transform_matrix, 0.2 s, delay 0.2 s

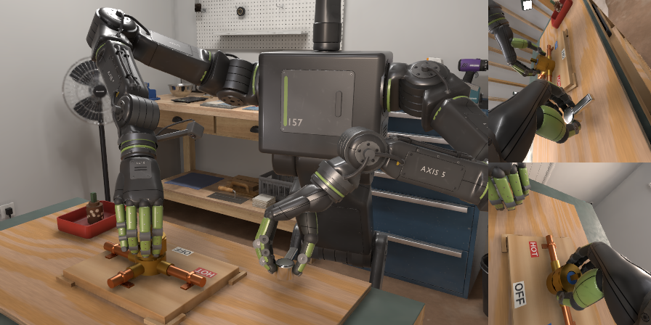R 511 -166 81, 1 -2 -100, 80 60 -1, 49, tips 15 15 125, 20 79 125, 4 80 125, -13 73 122, -27 87 110. L 454 52 51, 33 3 -94, -10 100 0, 25, tips 16 -27 124, 21 -68 125, 4 -66 125, -12 -63 122, -28 -65 109. Base. Camera 1094 258 405, -89 -39 -26, -40 92 -1
right matrix: -0.599 0.800 0.011 0.511 0.800 0.599 -0.023 -0.166 -0.025 -0.005 -1.000 0.081; gripper: 0.049; thumb: 0.015 0.015 0.125; index: 0.020 0.079 0.125; middle: 0.004 0.080 0.125; ring: -0.013 0.073 0.122; little: -0.027 0.087 0.110
left matrix: -0.939 -0.096 0.330 0.454 -0.091 0.995 0.031 0.052 -0.332 -0.001 -0.943 0.051; gripper: 0.025; thumb: 0.016 -0.027 0.124; index: 0.021 -0.068 0.125; middle: 0.004 -0.066 0.125; ring: -0.012 -0.063 0.122; little: -0.028 -0.065 0.109
base: 0.000 0.000 0.000

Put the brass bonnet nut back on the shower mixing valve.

right matrix: -0.129 0.992 -0.003 0.513 0.991 0.128 -0.022 -0.165 -0.021 -0.006 -1.000 0.080; gripper: 0.034; thumb: 0.018 0.044 0.118; index: 0.019 0.063 0.122; middle: 0.005 0.067 0.122; little: -0.028 0.089 0.109
left matrix: -0.939 -0.096 0.331 0.454 -0.090 0.995 0.032 0.051 -0.332 0.000 -0.943 0.052; gripper: 0.010; thumb: 0.018 -0.045 0.119; index: 0.020 -0.054 0.121; middle: 0.005 -0.062 0.124
